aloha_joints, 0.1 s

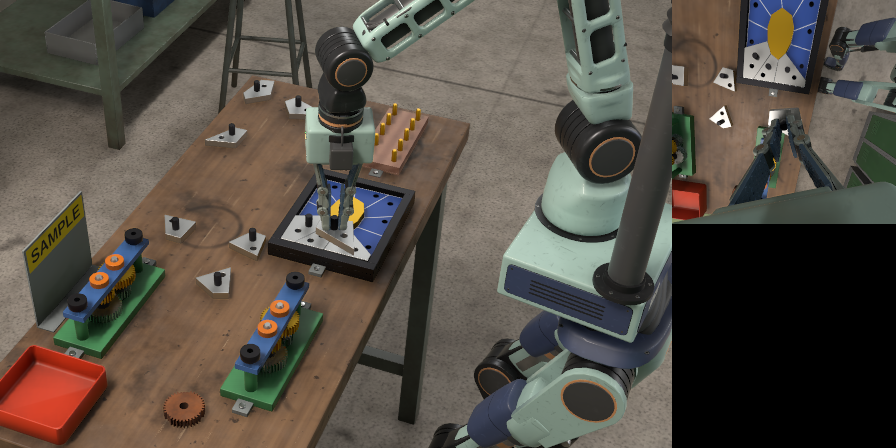R joints -41 11 2 114 -5 56 103, 341 263 157, 4 -5 -100, -84 -55 -1, 12. Torso joints 346. Base. Camera -248 1374 1126, 37 -70 -62, -87 -49 3
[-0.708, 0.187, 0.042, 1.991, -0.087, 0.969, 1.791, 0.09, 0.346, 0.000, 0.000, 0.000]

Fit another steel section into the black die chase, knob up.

[-0.641, 0.142, -0.020, 2.104, -0.082, 0.909, 1.830, 0.00, 0.346, 0.000, 0.000, 0.000]
